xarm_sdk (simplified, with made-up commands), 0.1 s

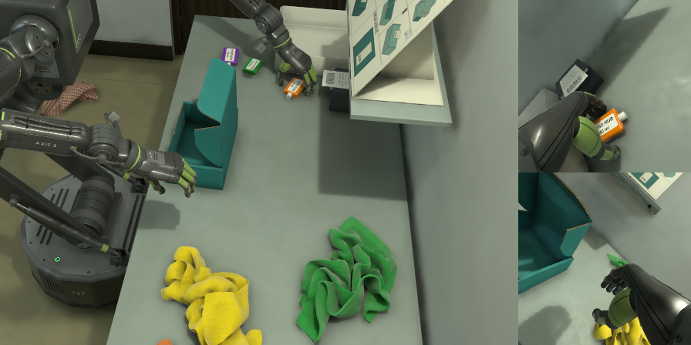R 404 -421 960, 16 6 -99, 95 26 17, 42, tips 15 18 124, 21 75 125, 4 75 125, -12 76 122, -28 77 109. L 671 146 814, 0 0 -100, -93 36 -1, 73, tips 15 -3 124, 21 -91 126, 4 -91 125, -12 -91 121, -27 -93 108. Base. Camera 624 -1335 2028, -2 68 -74, 100 8 4
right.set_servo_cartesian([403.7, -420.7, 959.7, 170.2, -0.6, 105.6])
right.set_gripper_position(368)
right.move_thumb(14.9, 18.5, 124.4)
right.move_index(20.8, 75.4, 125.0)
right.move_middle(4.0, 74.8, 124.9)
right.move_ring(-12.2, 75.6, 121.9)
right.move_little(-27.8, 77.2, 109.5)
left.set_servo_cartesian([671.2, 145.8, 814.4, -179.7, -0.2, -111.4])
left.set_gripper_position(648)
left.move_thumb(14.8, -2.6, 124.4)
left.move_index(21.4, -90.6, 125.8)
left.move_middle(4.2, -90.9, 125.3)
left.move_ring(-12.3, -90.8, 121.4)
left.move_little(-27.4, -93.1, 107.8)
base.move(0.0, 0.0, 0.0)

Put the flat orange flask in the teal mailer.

right.set_servo_cartesian([403.8, -420.6, 959.6, 170.3, -0.6, 105.6])
right.set_gripper_position(364)
right.move_thumb(15.0, 18.3, 124.3)
right.move_index(20.8, 75.5, 125.0)
right.move_middle(4.1, 74.9, 124.9)
right.move_little(-27.3, 76.8, 109.1)
left.set_servo_cartesian([670.0, 146.4, 812.5, -180.1, -0.2, -111.4])
left.set_gripper_position(573)
left.move_thumb(14.8, -7.6, 124.4)
left.move_index(21.4, -88.4, 125.8)
left.move_middle(4.2, -86.2, 125.3)
left.move_ring(-12.3, -85.8, 121.4)
left.move_little(-27.4, -89.1, 108.8)
base.move(-0.1, -0.2, 0.0)
